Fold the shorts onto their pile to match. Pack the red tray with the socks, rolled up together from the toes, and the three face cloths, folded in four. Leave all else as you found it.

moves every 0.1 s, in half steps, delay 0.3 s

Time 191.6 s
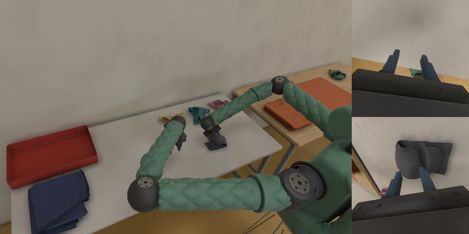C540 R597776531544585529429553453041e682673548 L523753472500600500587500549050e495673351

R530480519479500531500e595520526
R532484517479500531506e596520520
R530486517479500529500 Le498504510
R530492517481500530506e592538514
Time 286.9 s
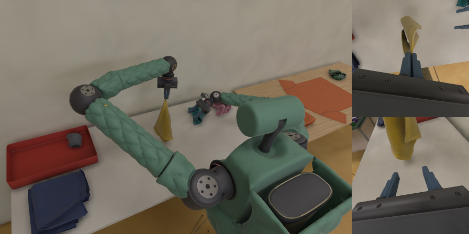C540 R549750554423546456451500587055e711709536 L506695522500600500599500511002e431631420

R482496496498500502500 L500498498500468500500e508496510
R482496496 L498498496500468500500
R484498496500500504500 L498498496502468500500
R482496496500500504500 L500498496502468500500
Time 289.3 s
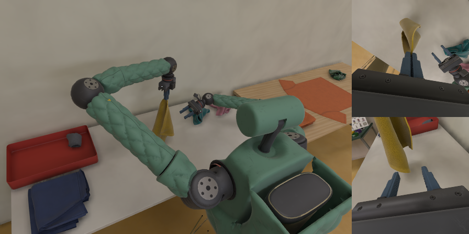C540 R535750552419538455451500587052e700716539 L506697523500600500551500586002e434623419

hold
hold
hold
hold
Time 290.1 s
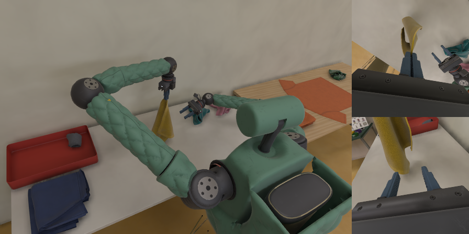C540 R535750552419538455451500587052e700716539 L506697523500600500551500586002e434623419

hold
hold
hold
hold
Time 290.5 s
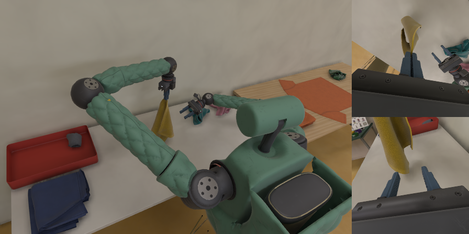C540 R535750552419538455451500587052e700716539 L506697522500600500551500586002e434623419

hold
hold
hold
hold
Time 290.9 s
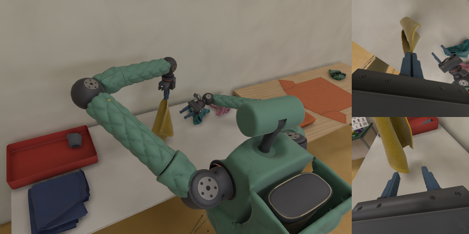C540 R535750552419538455451500587052e700716539 L506697522500600500551500586002e434623419

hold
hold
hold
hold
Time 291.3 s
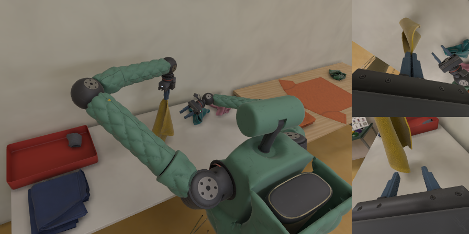C540 R535750552419538455451500587052e700716539 L506697522500600500551500586002e434623419

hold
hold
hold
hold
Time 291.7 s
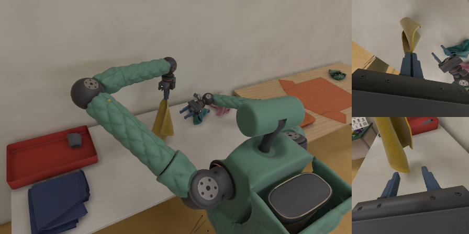C540 R535750552419538455451500587052e700716539 L506697522500600500551500586002e434623419

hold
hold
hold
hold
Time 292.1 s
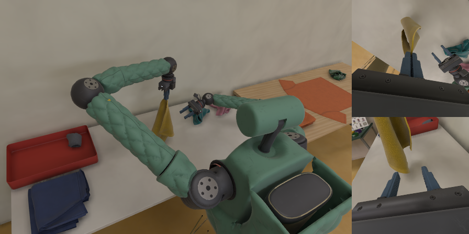C540 R535750552419538455451500587052e700716539 L506697522500600500551500586002e434623419

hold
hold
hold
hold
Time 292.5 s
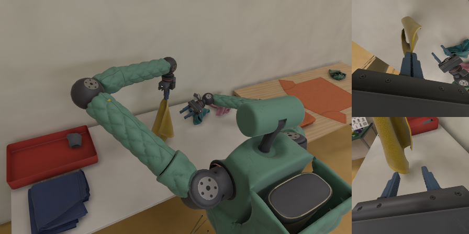C540 R535750552419538455451500587052e700716539 L506697522500600500551500586002e434623419

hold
R474498489500500500495
R450498481500500500493
R439498474e440512518
R441500476e442506519
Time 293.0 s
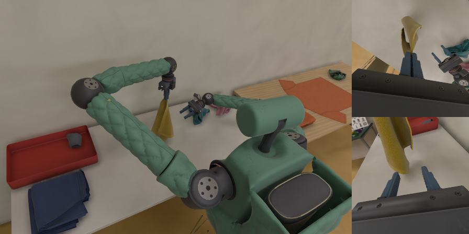C540 R535750552419538455451500587052e700716539 L506697522500600500551500586002e434623419

R445500475
R449500477500502500497
R453500477
R457502479502500500500
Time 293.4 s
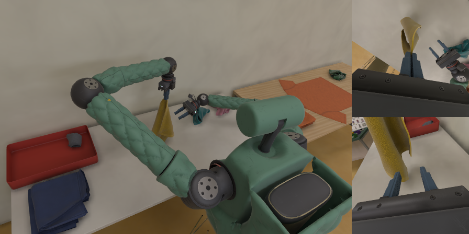C540 R524750548419537454451500587045e691717543 L505697523500600500551500586002e434623419

R459504477e450506511
R459504477
R461508477
R465510477
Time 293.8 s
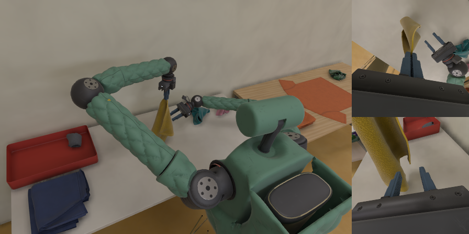C540 R514751544419537455451500587042e682719545 L506697522500600500551500586002e434623419

R467512477
R467514479
R469518479e460516501
R475518479
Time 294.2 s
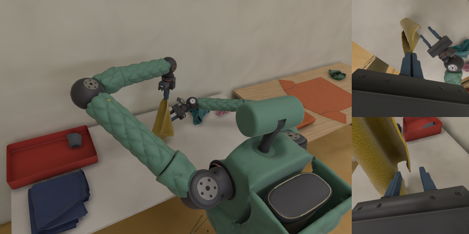C540 R506753540419538455451500587042e675720546 L505697522500600500551500586002e434623419

R484508488
R494502492
hold
hold
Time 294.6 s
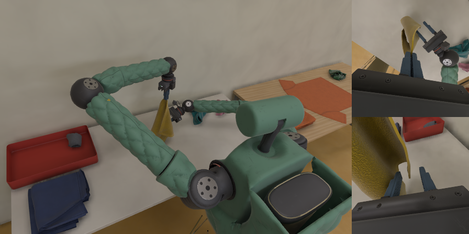C540 R499757536419538455451500587042e669721547 L505697522500600500551500586002e434623419

hold
hold
hold
hold
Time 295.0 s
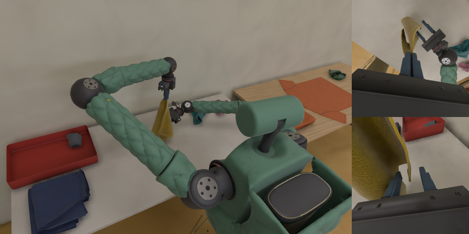C540 R499758535419538455451500587042e668722547 L505697522500600500551500586002e434623419

hold
hold
hold
hold
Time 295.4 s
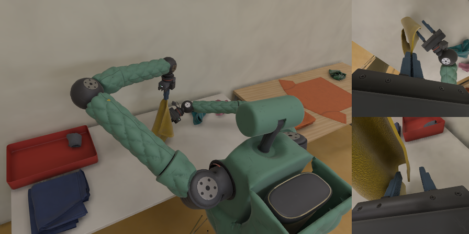C540 R499758535419538455451500587042e668722547 L505697522500600500551500586002e434623419

hold
hold
hold
hold
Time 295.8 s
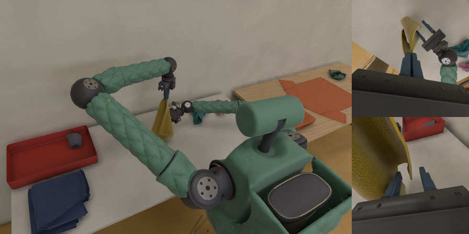C540 R499758535419538455451500587042e668722547 L505697522500600500551500586002e434623419

hold
R500498498500500500460
R500498498500500500460
R500496498500500500460
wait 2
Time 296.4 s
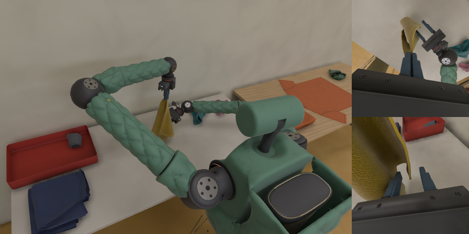C540 R499758536419538455451500587041e668722547 L505697522500600500551500586002e434623419

hold
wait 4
R510492496502500496500 L496500490500514500500
R518488496506500490500 L490502484500528500500
R524484497508500486500 L487502478500536500500
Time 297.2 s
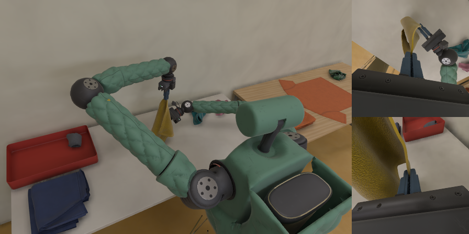C540 R499758536419538455451500587003e668722547 L505697522500600500551500586002e434623419

R524484497508500484500 L487500478502536500500
R528484497508500484500e502446514 L487500478500536500500e486520492
R528484497510500484500 L485502476500536500500e488518492
R530482495510500482500 L485502476500536500500
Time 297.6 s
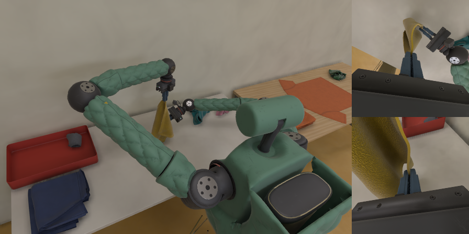C540 R502756535422545456451500587003e670716548 L503698520500600500567500574002e432626417

R532480495511500480500 L485504474500536500500
R532478495511500480500 L485506474500538500500
R532478495511500480500 L485506474500538500500
R530476493511500480500 L485506474500536500500e486522488
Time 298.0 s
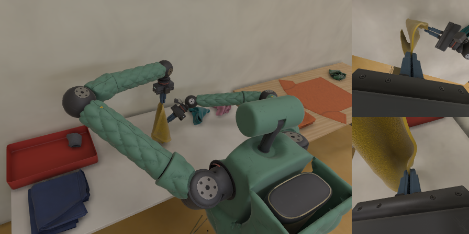C540 R508753535428556460452500588003e673702551 L500698515500600500584500555002e428628412

R532474491513498478500 L485508474500536500500e488520488
R534474489513498478500e490440504 L485508474500536500500e488522490
R532472491513500478500 L485510474500536500500e486524488
R530470491513500478500 L487510476500534500500
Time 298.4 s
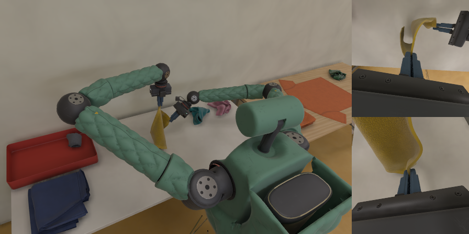C540 R515749534436569465452500588003e674689552 L497700510500600500595500530002e425632407

R530470489513500478500 L489512476500536500500
R530470489511500478500 L491512478500536500500
R530468489511500478500 L491514478500536502500
R530466487513500478500 L491516478500536502500
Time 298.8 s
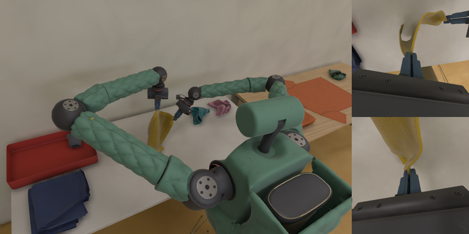C540 R522744532448581472452499587003e674675552 L493703505500600500600500505002e421636402

R528468485513500478500e474450497 L493516480500536500500e492520496
R524466485513500478500e472450497 L493514480500536500500e492518494
R524466485511500478500e470454497 L492514482500536500500e492520496
R524468485511500478500e470458497 L494516482500536500500e492524498
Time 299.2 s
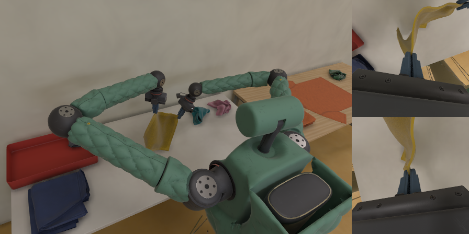C540 R528738530461590479452499588003e673665552 L491707501500600500598500479002e419640398

R522466487511498480500e470460495 L498518484500536500500e494522502
R520468485511500480500 L498518486500536500500e494522500
R520468485510500482500 L498516486500534500500e494520500
R518468484510500482500 L498514486500536500500
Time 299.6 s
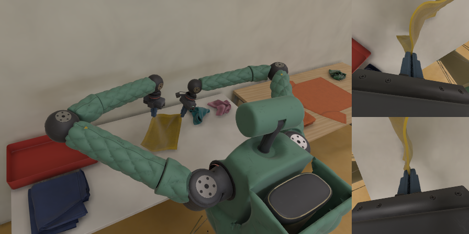C540 R532731527475596486452500587003e670653551 L489711497500600500589500454002e417643395

R518468486508500484500 L500514486500536500500
R518472486508500484500 L502514488500536500500
R516472486508500484500 L500514490500534500500
R516476488508500486500 L500512492500536500500
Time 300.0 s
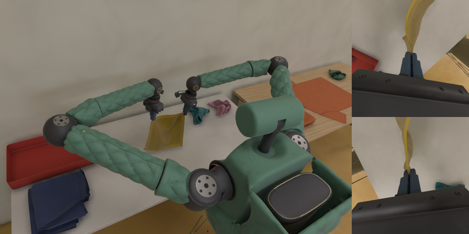C540 R536725524488599493451500587003e665644549 L489715495500600500574500433002e415647393

R514476490506500488500 L498512490500534500500e498512502
R510486492 L502506494500522500500
hold
R504496500500500500500
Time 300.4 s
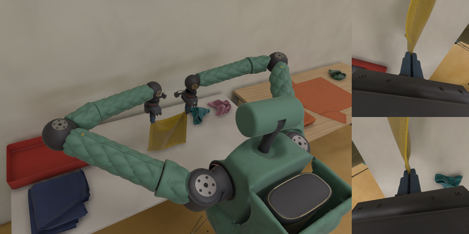C540 R539720522498600499451500587003e661637547 L488718493501600500554500416002e414650392

hold
L502496498
hold
R504498498
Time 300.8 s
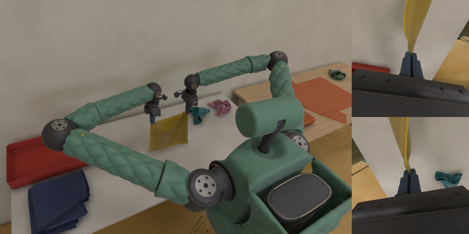C540 R540719522500600500451500587003e660635547 L488719493501600500549500413002e414650391

L506496498
hold
hold
R504498498
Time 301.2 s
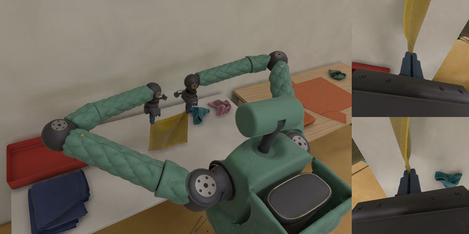C540 R540719521500600500451500587003e660635547 L488719492501600500549500413002e414650391

hold
hold
hold
hold
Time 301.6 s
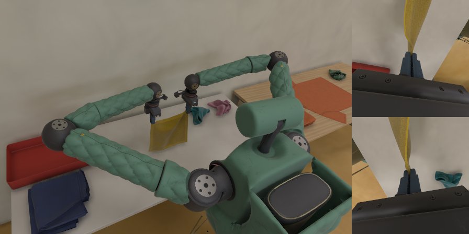C540 R540719521500600500451500587003e661635547 L488719493501600500549499413002e414650391

hold
hold
hold
hold
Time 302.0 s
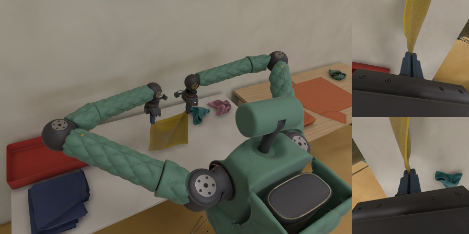C540 R540719521500600500451500587003e661635547 L488719492501600500549499413002e414650391

hold
hold
hold
hold
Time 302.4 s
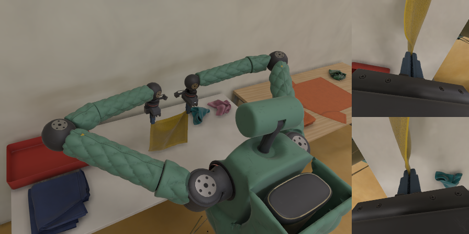C540 R540719521500600500451500587003e661635547 L488719492501600500549499413002e414650391

hold
hold
hold
hold
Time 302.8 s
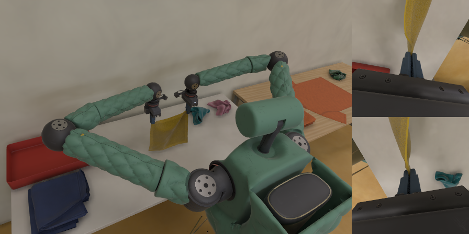C540 R540719521500600500451500587003e661635547 L488719492501600500549499413002e414650391

hold
R504512502 L500504498
R506524504e490516506 L496512496
R508532506 L494516498
R506528508 L494514502
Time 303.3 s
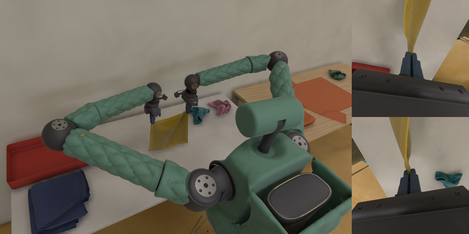C540 R540719521500600500451500587003e661635547 L488719492501600500549500413002e414650391

R506526510 L494514504
R506522510 L494514508
R502520514 L492514514
R493516522 L489514520
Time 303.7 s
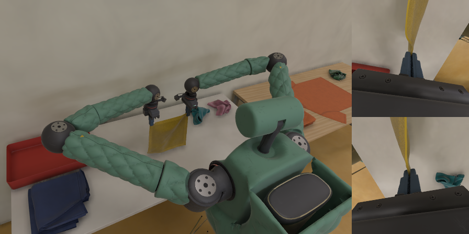C540 R540726523500600500451500587003e661638548 L486723493501600500549499413002e413652390

R485514530e478518507 L485514530
R481514538e472512505 L481514536502500502500
R479514539e470514505 L479514541
R477516541 L479518541
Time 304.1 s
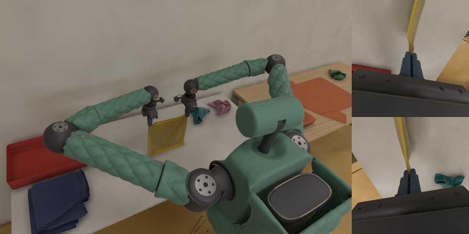C540 R540730527500600500451500587003e660641549 L484726496501600500549499413002e413654392

R477522541 L479522541e509514540
R477530543 L479528543e509514540
R477538545 L477536545e509522542
R477540545 L477542545e509526542
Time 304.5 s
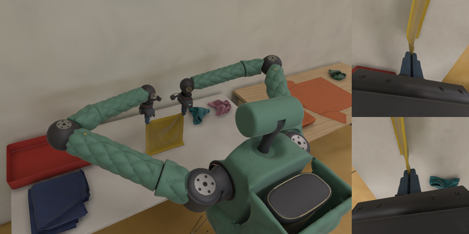C540 R534734536500600500451500587003e656643549 L479730505500600500549500413002e414656397

R477544543 L477544543e511530546
R479542541 L479542541e511530544
R481540538 L481542538e511530542
R483538536 L481540534e513526542
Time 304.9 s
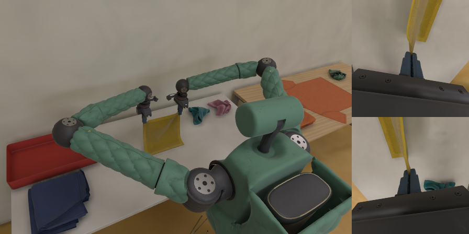C540 R529743546500600499451501587003e651648551 L474739515500600500549500413002e416659403

R485538532 L483538532
R485538530 L485536530
R485536528 L487536528
R487534524 L487536524
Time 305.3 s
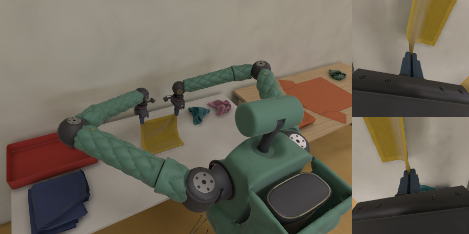C540 R525752554500600500451500587003e645654552 L469748523500600500549500413002e417663409

R494520516 L494522516
R500506504
hold
R504496496
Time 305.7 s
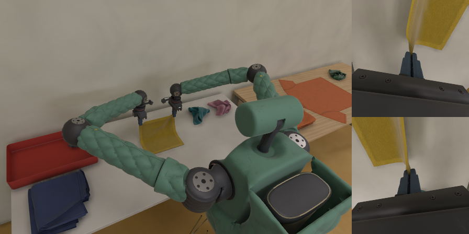C540 R521760559500600500451500587003e641660553 L466757528500600500549500413002e419668414

hold
hold
R502498502 L502498502
L502498502
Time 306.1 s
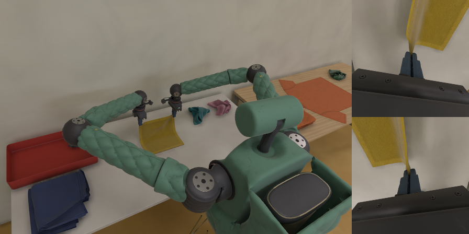C540 R521760560500600500451500587003e641661553 L466757529500600501549501413002e419669414

hold
hold
hold
hold
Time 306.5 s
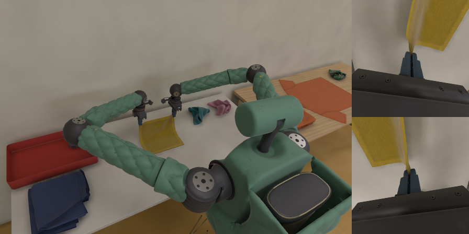C540 R521760560500600500451500587003e641661553 L466757529500600500549500413002e419669415

R513502478508500504500e498500500 L510504482508500504500
R521508459518500508500e510494500 L521510465516500510500
R527510447522500513500e518494500 L525512451522502513500
R527510447522500513500e516498500 L525512449522502513500
R527516449522500513500e510500500 L525520451522500513500
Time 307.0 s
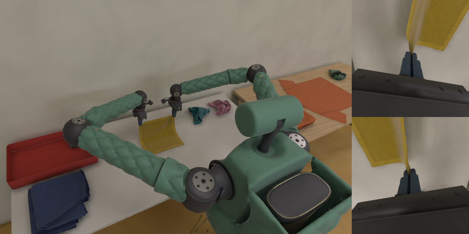C540 R522761559499600502451498587003e642660553 L466757528499600502549502413002e418669414

R525524451524500515500e504506500 L525524453524500513500
R525528453526500515500 L525530453526500515500
R525530455526500515500 L525534451526500515500e491526474
R525534457526500515500 L525536455526500515500
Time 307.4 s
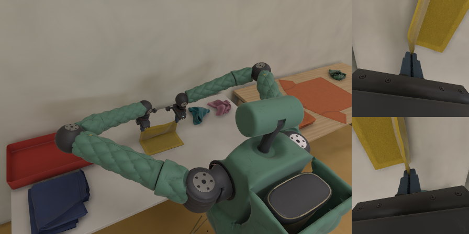C540 R527764548491598518452480586003e647657553 L471761518490598518548520414002e415669404

R525540457526500515500 L525542457526500515500
R523544463526500515500 L523546461524500515500
R519542468526500515500 L519546466524500515500
R517538472522500513500 L519542472522500513500
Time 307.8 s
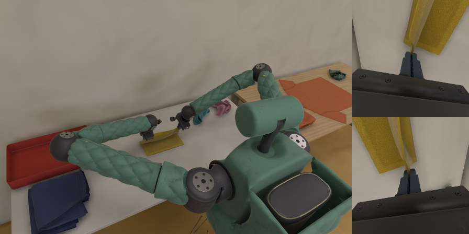C540 R532770538481592535455460580003e648659553 L476768508481592535545540420002e412674396

R515536476518500510500 L517540476518500510500
R513534480516500508500 L513538480516500508500e506542506
R510534484516500508500 L512538482516500508500
R508532488516500508500 L508536486516500508500
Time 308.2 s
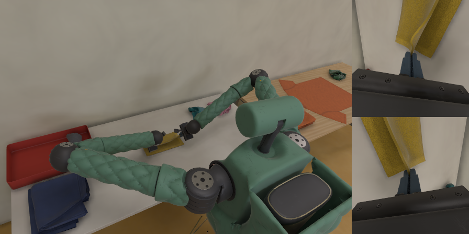C540 R535780531472582550460443572003e647670554 L480778501472582550540557428002e411684393

R508530490514500508500e498558500 L506534490516500508500
R504514496510500506500e504542500 L504518496510500506500
R504504498 L504504498
hold
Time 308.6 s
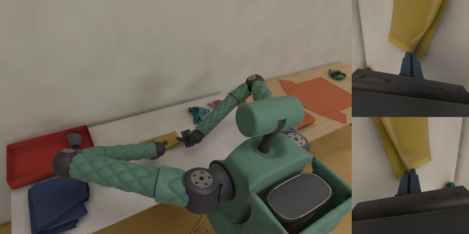C540 R537787528468574559464433565003e644680555 L482787497467574559536567435002e412693392

hold
hold
hold
R500498502500500500510 L502498502500500500510
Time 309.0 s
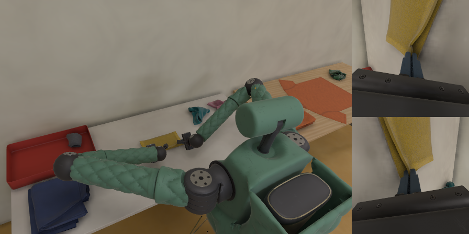C540 R538789527466571562466429562003e645685555 L482789497466571562535571438002e412697392

R500498504500500500511 L500496502500500500512
R500496504 L500496504
R502496504500500500508 L500496504500500500508
R500494504 L500494504
R502494502 L500492502
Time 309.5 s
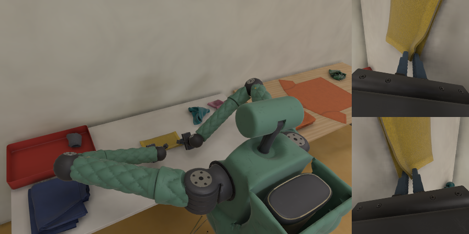C540 R537789528466571562465430562014e645685555 L482789497466571562535570438014e412697392

R502492498 L502492498
R506492492 L506492492
R510492484 L512492482e502498504
R517494476502500502503 L517492474e502500502
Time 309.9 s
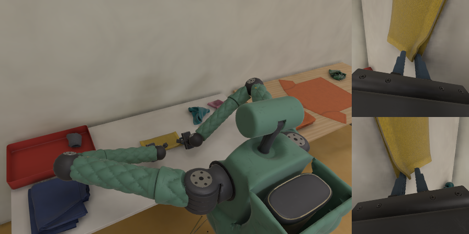C540 R537789529466571562465430562022e645684555 L481789498466571561535570438022e412696392

R521496467 L521494467e502506498
R523498463500500500500 L523498465e500508496
R515496476 L515496476
hold
